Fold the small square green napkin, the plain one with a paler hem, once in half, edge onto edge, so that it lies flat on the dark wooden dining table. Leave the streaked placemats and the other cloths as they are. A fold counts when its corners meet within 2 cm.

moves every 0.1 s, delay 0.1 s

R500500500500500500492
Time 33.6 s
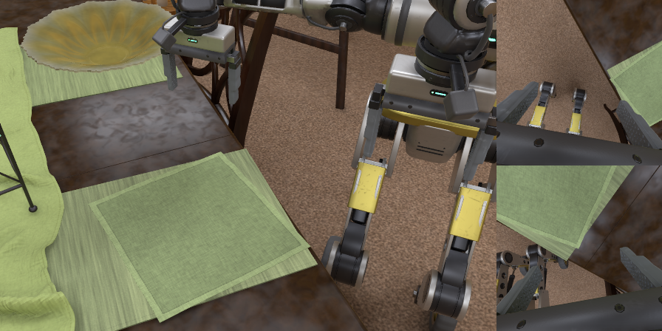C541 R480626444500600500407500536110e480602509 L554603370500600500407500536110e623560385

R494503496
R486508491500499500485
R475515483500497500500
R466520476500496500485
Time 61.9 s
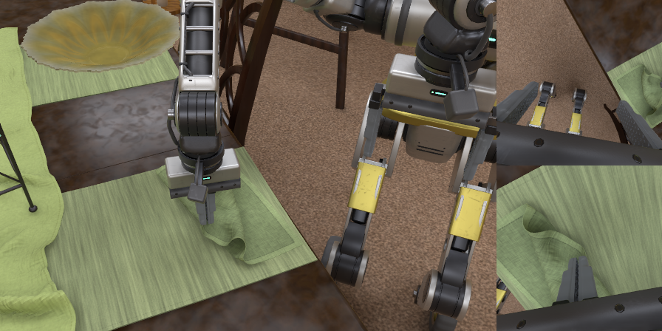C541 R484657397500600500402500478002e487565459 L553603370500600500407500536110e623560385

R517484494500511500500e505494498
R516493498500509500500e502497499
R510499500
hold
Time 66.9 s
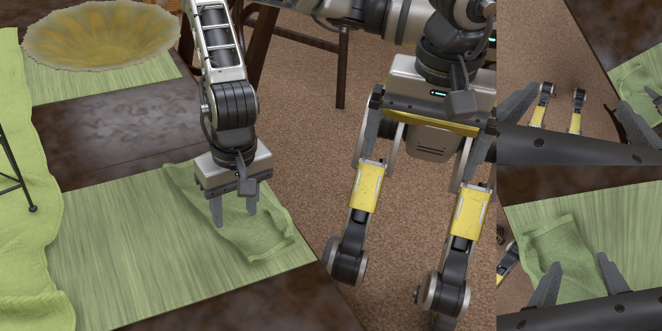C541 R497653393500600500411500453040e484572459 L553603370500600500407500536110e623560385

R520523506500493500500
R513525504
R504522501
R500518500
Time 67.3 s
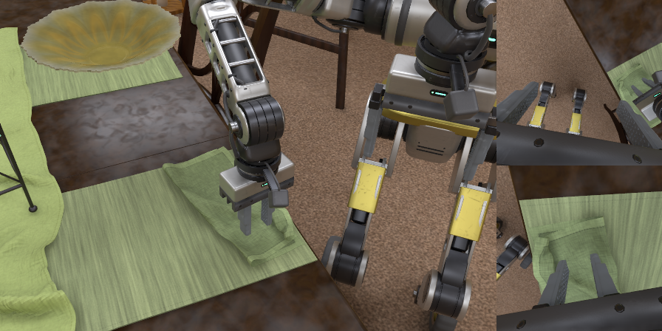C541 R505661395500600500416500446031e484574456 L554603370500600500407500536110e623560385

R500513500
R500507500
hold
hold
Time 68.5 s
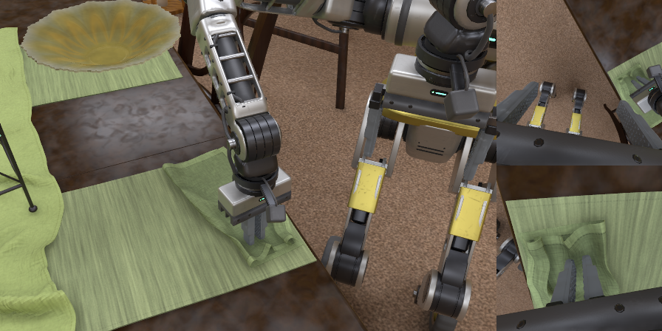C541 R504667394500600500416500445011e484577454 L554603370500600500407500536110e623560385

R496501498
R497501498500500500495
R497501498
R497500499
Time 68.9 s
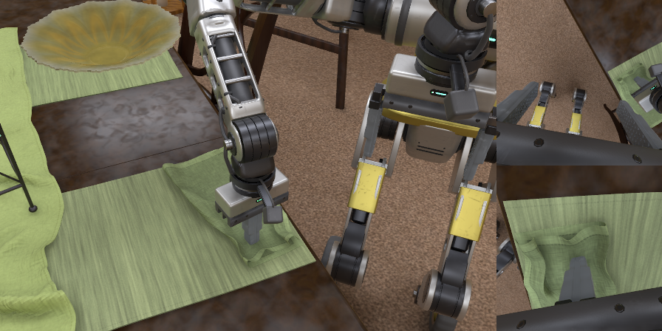C541 R503667393500600500416500445000e484577454 L554603370500600500407500536110e623560385

hold
hold
R499498499
R499496499
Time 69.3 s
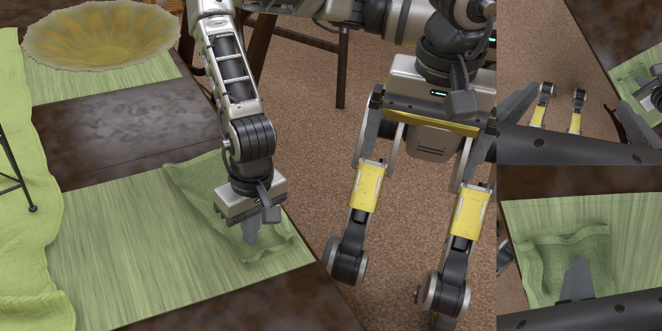C541 R502667393500600500416500445000e484577454 L554603370500600500407500536110e623560385

hold
hold
hold
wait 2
R507500500
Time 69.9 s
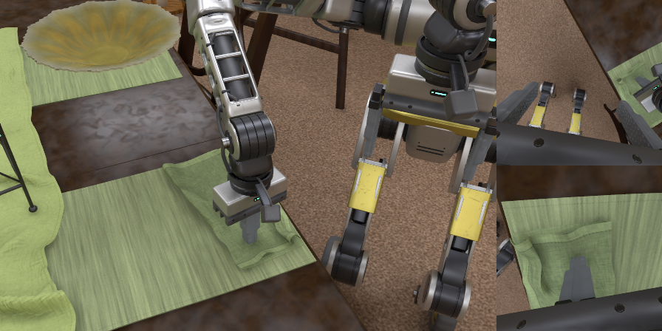C541 R502666393500600500416500445000e484577454 L554603370500600500407500536110e623560385

R512501499
R510502499
R504505500
R499504498
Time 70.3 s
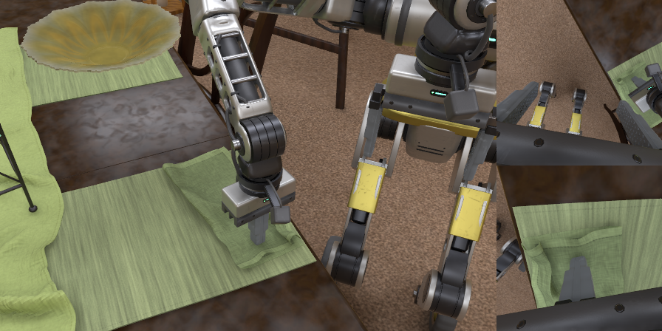C541 R506666393500600500416500445000e485576452 L554603370500600500407500536110e623560385

R496502495
R494502494
R493501494
R493501495
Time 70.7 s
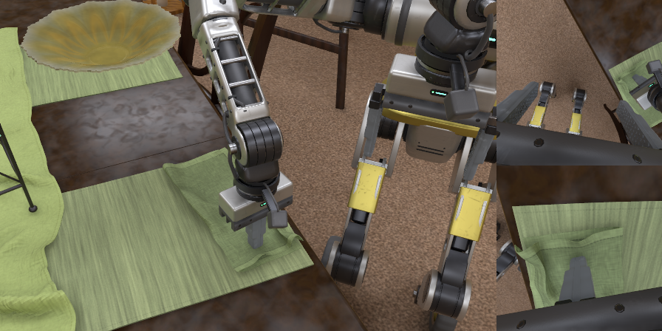C541 R504667391500600500416500445000e485577451 L554603370500600500407500536110e623560385

R493502495
R494502494
R494500494
R496496497
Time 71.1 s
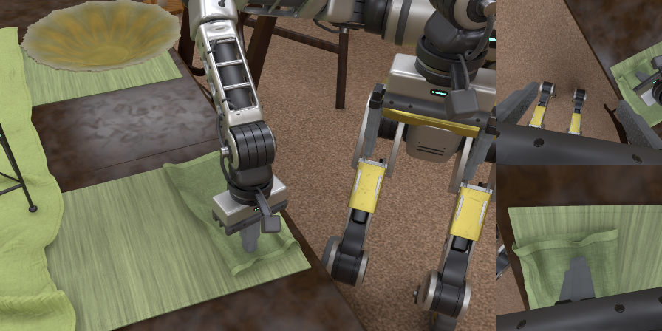C541 R502667388500600500416500445000e485578450 L554603370500600500407500536110e623560385

R498489500500501500520
R500478504500504500500
R501472507500507500500
R501481506
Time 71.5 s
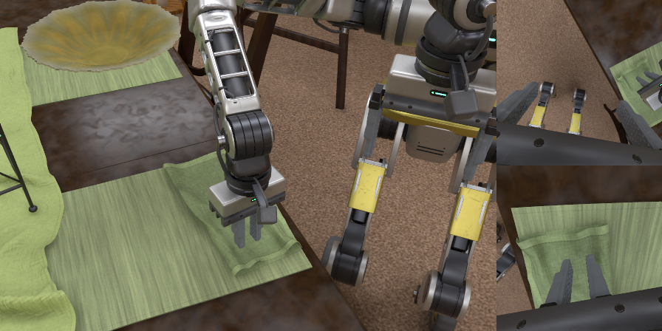C541 R501660389500600500414500449020e485575452 L554603370500600500407500536110e623560385

hold
hold
hold
R504507500500499500490
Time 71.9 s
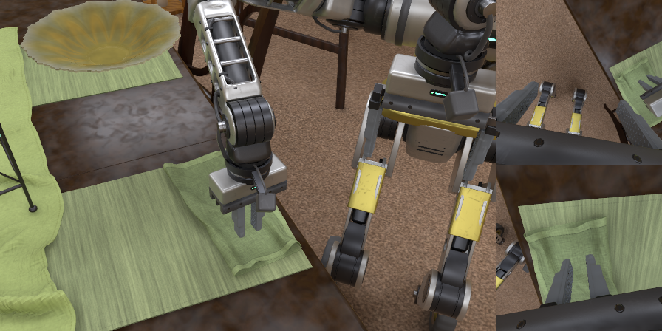C541 R501657390500600500413500451020e485573454 L554603370500600500407500536110e623560385

R508514499500497500480
R510518499500495500500
R509517499500495500500
R505515499
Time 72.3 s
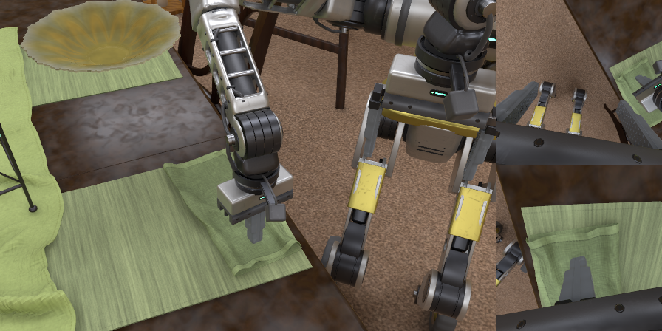C541 R504662390500600500415500447000e486575452 L554603370500600500407500536110e623560385

R501512499
R498506498
R495502496
R494501496
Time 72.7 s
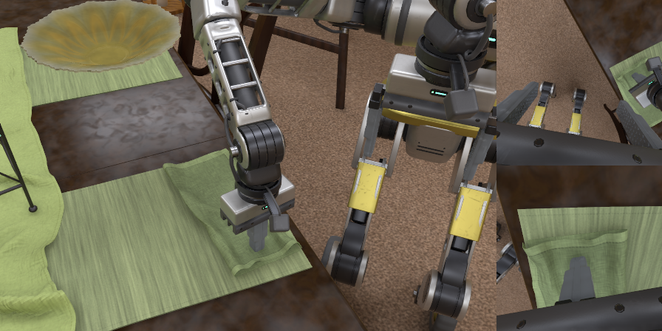C541 R505667389500600500416500446000e486577450 L554603370500600500407500536110e623560385

R494501495
R494501495
R493501495
R493501495
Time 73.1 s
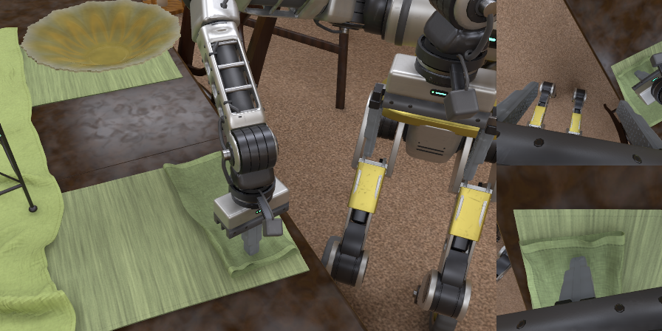C541 R502667387501600500416501446000e486577449 L554603370500600500407500536110e623560385

R494501496
R496501498
R498501499
hold
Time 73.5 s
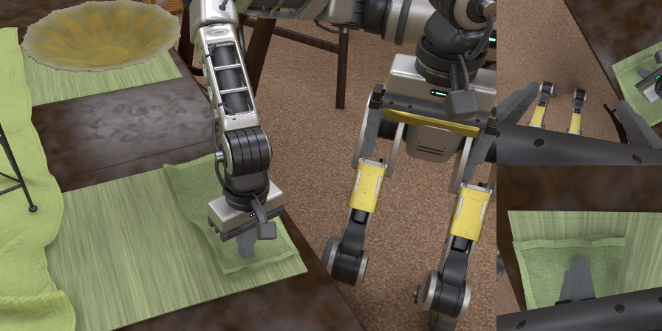C541 R500667386501600500416500446000e486578448 L554603370500600500407500536110e623560385

hold
hold
R501489503
R502478507500501500511
R506474515500507500500
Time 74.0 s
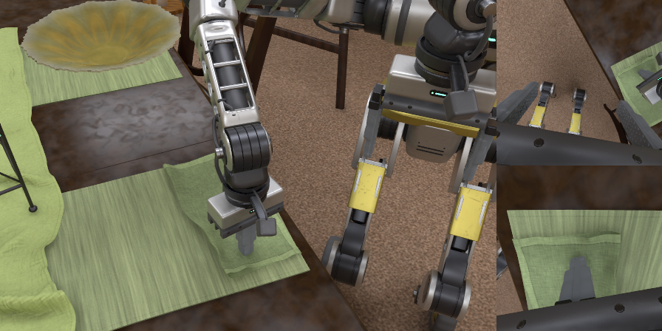C541 R500664387500600500416500446000e486577449 L553603370500600500407500536110e623560385

R509477523501514500522
R510481526502517499500
R510483527502517498511
R511481527502517498500
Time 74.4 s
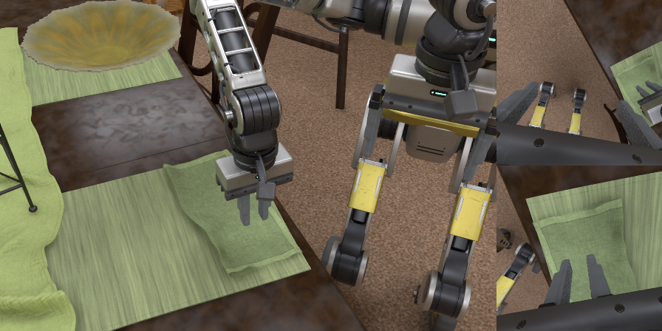C541 R504654396501600501407502464033e485571458 L554603370500600500407500536110e623560385

R511477528503517497511
R511474528503517497500
R511473529503517497511
R512471529502516496500
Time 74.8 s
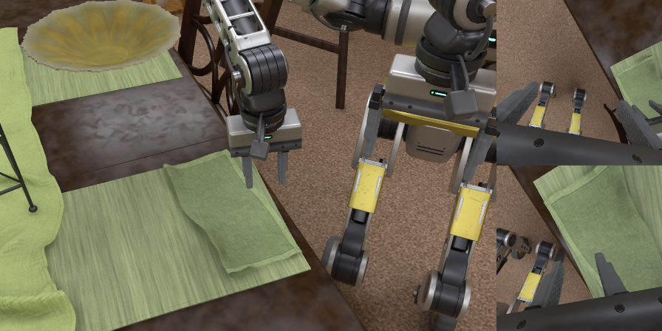C541 R509644408506600503401506489055e483567469 L553603370500600500407500536110e623560385

R512469529502516496510
R512467529502517496500
R512466527503516495505
R510472522502512495500e498509524
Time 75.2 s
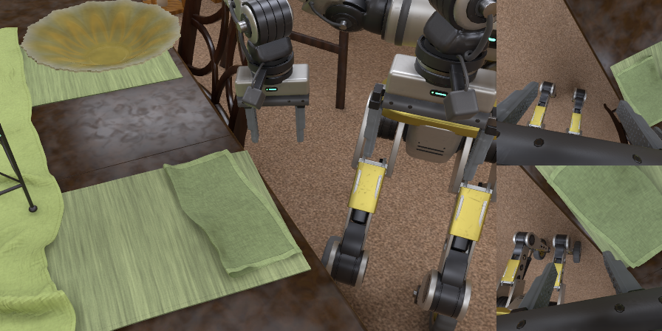C541 R514630421513599503402512514070e482567484 L554603370500600500407500536110e623560385

R507479516501509496500e498510516
R503489509501505498500
hold
hold
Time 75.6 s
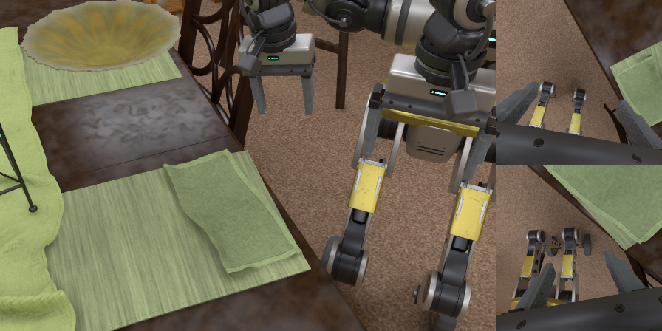C541 R517623427518598503405516525070e481571492 L554603370500600500407500536110e623560385

hold
R493509504500499501480
R485519510500499503460
R478528515499498504469
R474533517499497505477
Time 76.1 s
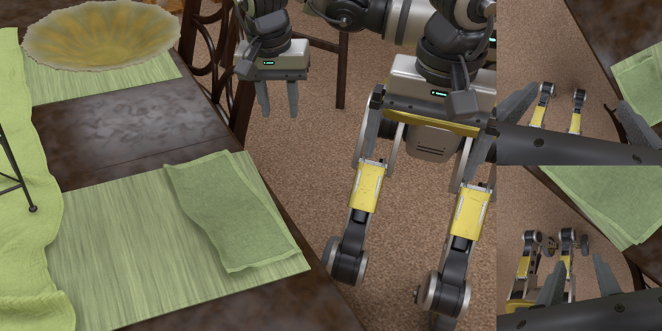C541 R514627429516599503404514524030e480574495 L554603370500600500407500536110e623560385

R472535519499497505500
R472536519499498505495
R472536519499498505500
R472536519499497506500e514563522
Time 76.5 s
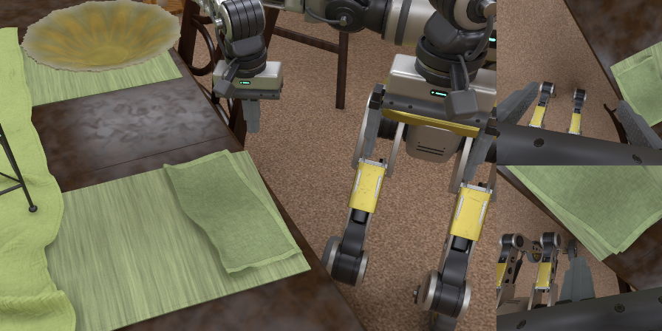C541 R502642437509600502402508520000e479597504 L554603370500600500407500536110e623560385

R472536519499497506500e518547524
R474536517499498505500e519531524
R483533511500499504500e514519517
R493528505e507507509
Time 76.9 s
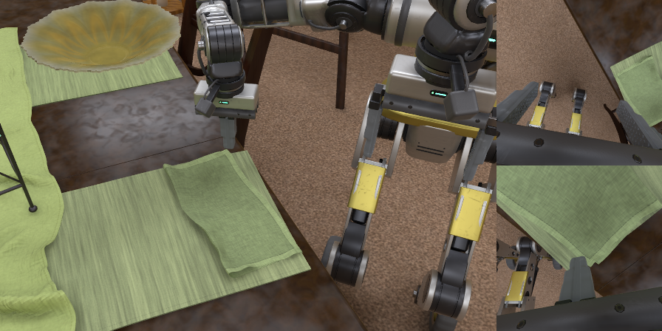C541 R491657444502600500401502516000e486619514 L554603370500600500407500536110e623560385

R498521501500500501500
R499513500
R497505501
R495502502
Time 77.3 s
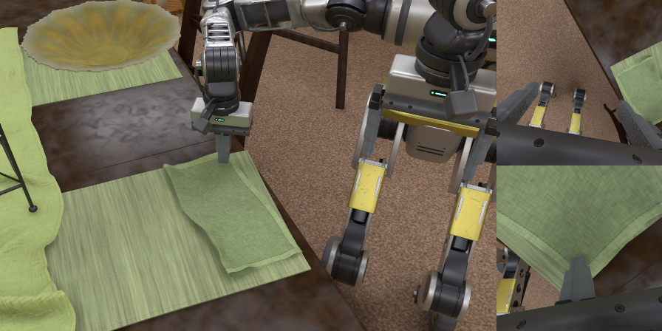C541 R489666446500600500401500516000e488621517 L554603370500600500407500536110e623560385

R494502502
R494502503
R494502503
R494501503
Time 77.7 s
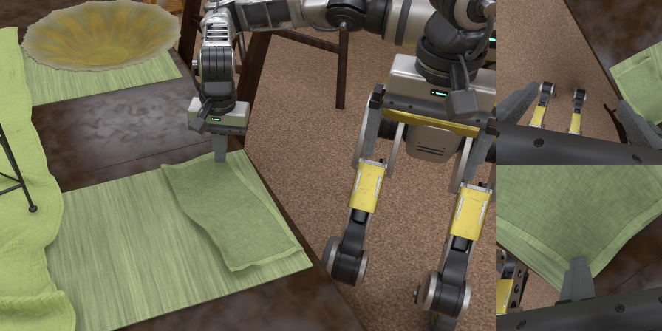C541 R487667446500600500401500516000e489622518 L554603370500600500407500536110e623560385

R496496502
R498489501500500500520
R500479498
R501471494500500500538e490484492
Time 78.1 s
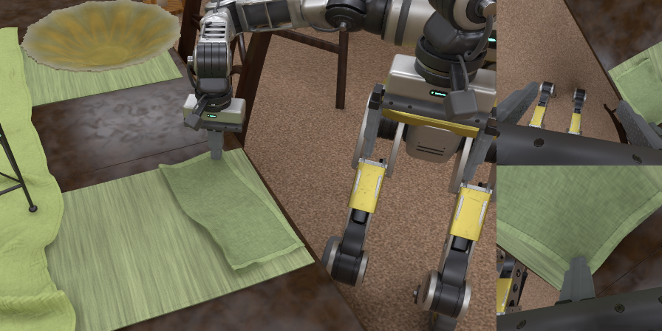C541 R485664447500600500401500516002e489623518 L553603370500600500407500536110e623560385

R502469492e488480491
R502472493e489481489
R501483496
hold
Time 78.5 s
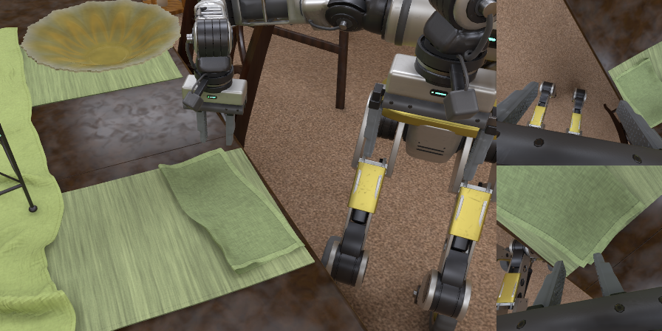C541 R486652444500600500401500516040e485616514 L554603370500600500407500536110e623560385

hold
hold
R506506501500504501497
R511512502501509502496
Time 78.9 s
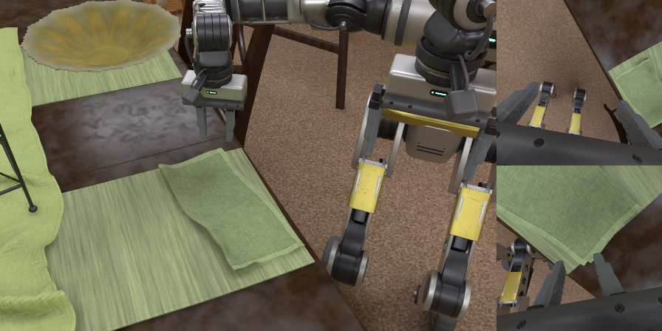C541 R486651444500600500401500517039e484615514 L554603370500600500407500536110e623560385

R513520502501511502500
R512526501500510502500
R508527501500506502500
R503523500
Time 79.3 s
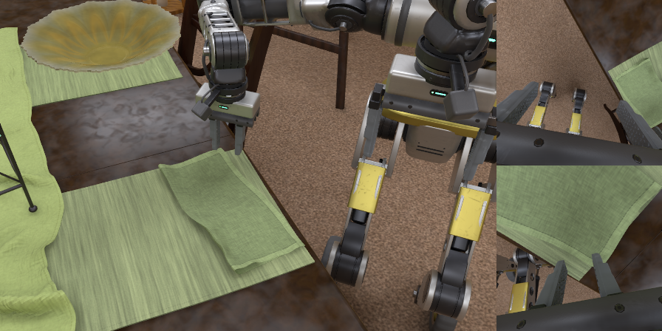C541 R491660445497600501405496531036e485616515 L554603370500600500407500536110e623560385

R500518500
R500513500500500499505
R500507500
R500503500500500500509
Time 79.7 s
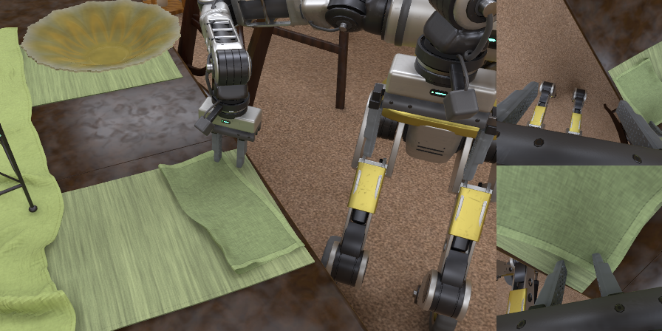C541 R492667445496600501405496532040e486617516 L554603370500600500407500536110e623560385

hold
R501503501500500499506
hold
hold
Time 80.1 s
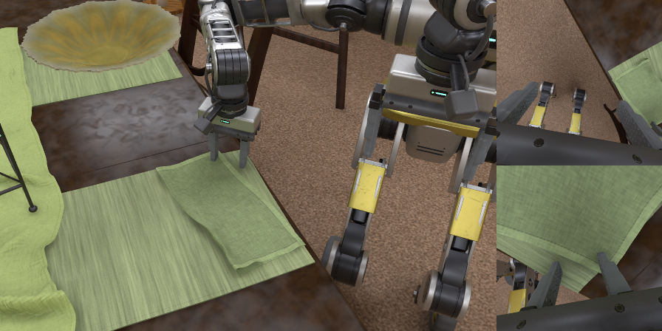C541 R491667445497600501405497532051e486617516 L554603370500600500407500536110e623560385

hold
R501502500
R501497501
R500490501
R496478500
R492469498
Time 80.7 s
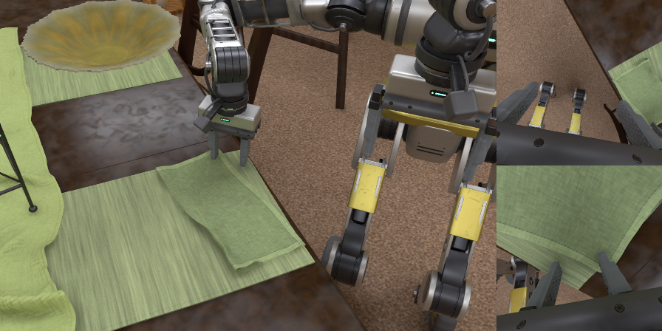C541 R492665445497600501405497532051e486617516 L554603370500600500407500536110e623560385

R489467498
R489471498
R493483499
hold
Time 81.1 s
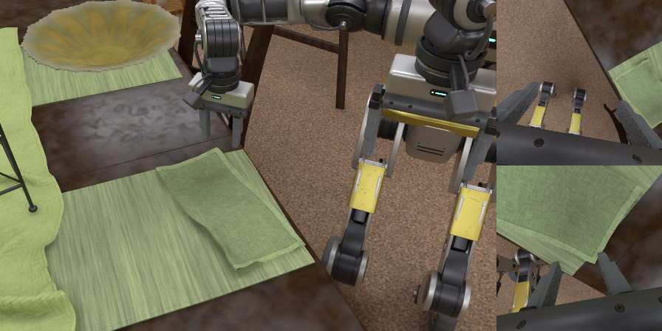C541 R487652444497600501405497532051e484615513 L554603370500600500407500536110e623560385

hold
hold
R500492500500500500506
R500482500500500500519
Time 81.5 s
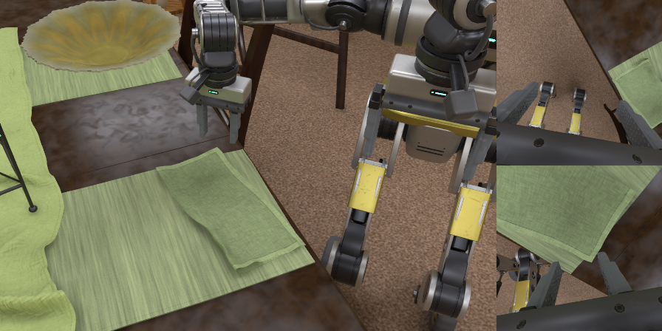C541 R487650444497600501405497532051e484614513 L554603370500600500407500536110e623560385

R500471500
R500464500500500500513
R500460499
R500461500500500500507
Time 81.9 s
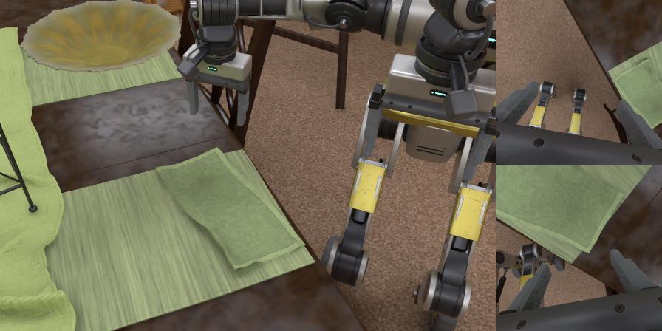C541 R487637444497600501405497532083e482610510 L554603370500600500407500536110e623560385

R500470500e496477496
R499479500e498479500
R500488500e499487500 Le501498500
hold
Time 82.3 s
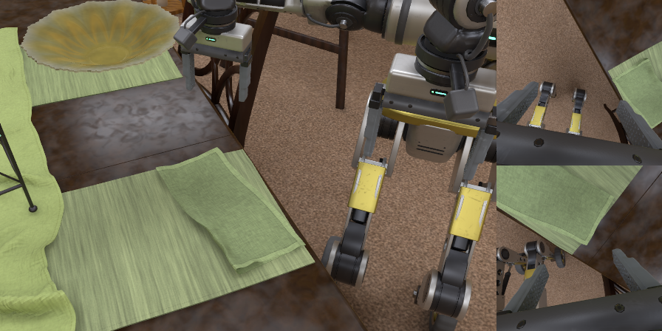C541 R487624444497600501405497532090e480601508 L554603370500600500407500536110e623560385

hold
hold
hold
hold
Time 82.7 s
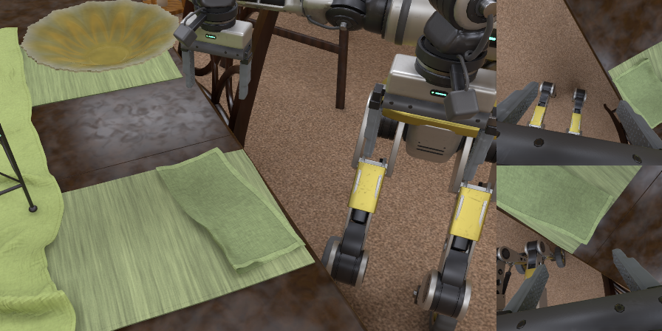C541 R487624444497600501405497532090e480600508 L554603370500600500407500536110e623560385

hold
hold
hold
hold
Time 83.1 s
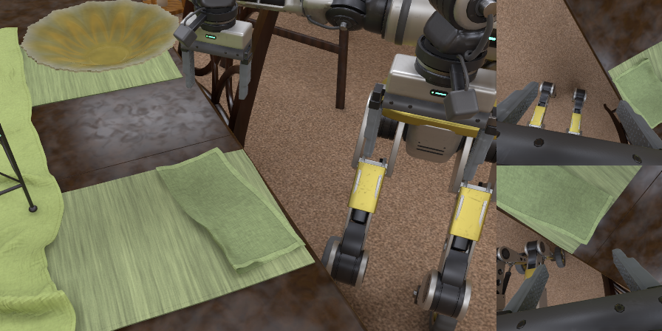C541 R487624444497600501405497532090e480600508 L554603370500600500407500536110e623560385

done
